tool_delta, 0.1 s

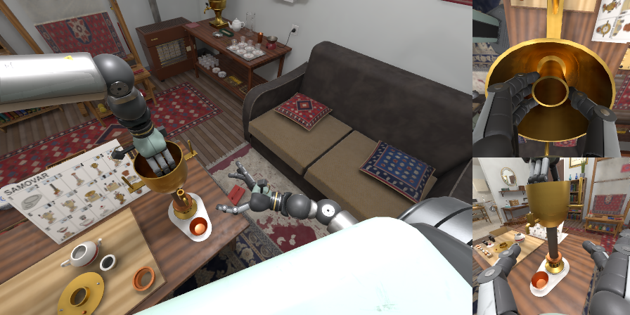R -31 568 294, -96 8 28, 28 0 96, 103, tips 0 -61 145, 23 102 130, 0 60 147, -23 102 129. L -244 498 355, 2 100 -1, -62 2 79, 51, tips 0 33 145, 23 -27 146, 0 -36 147, -23 -25 146. Base. Head -19 53. Camera 878, 0 80 61, 100 0 0

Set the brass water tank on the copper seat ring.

R500500500500500500501t500500500i500499500m500500500r500501499 L500501507500500502485t500468489i500516496m500525494r500513496 B500500500
